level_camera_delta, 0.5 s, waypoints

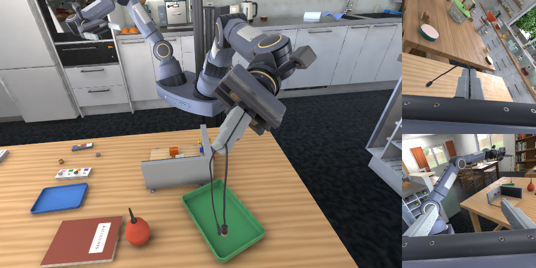R -399 154 994, 83 7 -56, -56 16 -81, 110. L 25 189 247, -51 27 -82, -73 -64 24, 1. Camera 1343, -2 57 82, 100 4 0

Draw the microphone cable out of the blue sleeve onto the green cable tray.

R500500500 L502537504501499500499
